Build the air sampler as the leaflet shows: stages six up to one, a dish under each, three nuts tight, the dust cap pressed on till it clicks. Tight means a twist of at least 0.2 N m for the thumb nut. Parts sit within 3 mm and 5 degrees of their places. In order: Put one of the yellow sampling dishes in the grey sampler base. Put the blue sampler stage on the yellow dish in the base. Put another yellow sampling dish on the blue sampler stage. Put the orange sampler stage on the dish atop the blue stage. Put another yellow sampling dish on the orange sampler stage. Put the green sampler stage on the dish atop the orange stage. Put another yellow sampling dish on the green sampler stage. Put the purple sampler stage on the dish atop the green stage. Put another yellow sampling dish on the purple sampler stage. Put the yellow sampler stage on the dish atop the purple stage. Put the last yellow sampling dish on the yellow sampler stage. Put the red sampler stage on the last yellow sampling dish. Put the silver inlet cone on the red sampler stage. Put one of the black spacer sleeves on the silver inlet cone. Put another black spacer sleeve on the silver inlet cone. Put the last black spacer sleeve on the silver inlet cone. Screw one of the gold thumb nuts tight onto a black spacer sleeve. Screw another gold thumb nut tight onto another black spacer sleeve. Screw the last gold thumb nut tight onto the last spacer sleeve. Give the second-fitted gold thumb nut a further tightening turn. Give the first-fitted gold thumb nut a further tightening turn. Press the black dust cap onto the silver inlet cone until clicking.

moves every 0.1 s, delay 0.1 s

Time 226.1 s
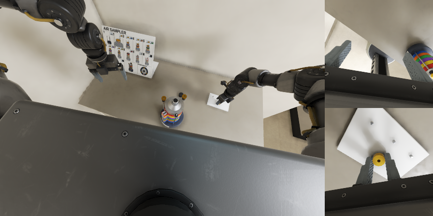C567 R611680341500600500587500550025e627566301 L444608336500600500599500511110e388517325

hold
R500498500
R499488500500499500500
R496476498500496500500
R486465493500484500500e511476498
R475459486500471500500e510472499
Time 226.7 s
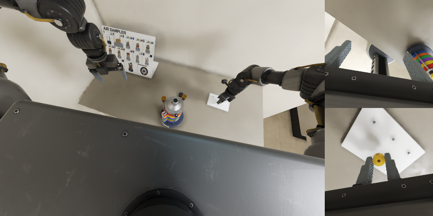C567 R610675340500600500585500553025e629563301 L444608336500600500599500511110e388517325

R464458481500462500500e508474498
R458460479499460500500e502478502
R455463477499459500500
R454466476499459500500
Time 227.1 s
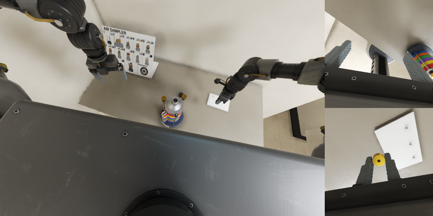C567 R596658333500600501549499587025e632552300 L444608336500600500599500511110e388517325

R453466476499459500500
R452467475499459500500
R452467475499459500500
R453467475499459500500
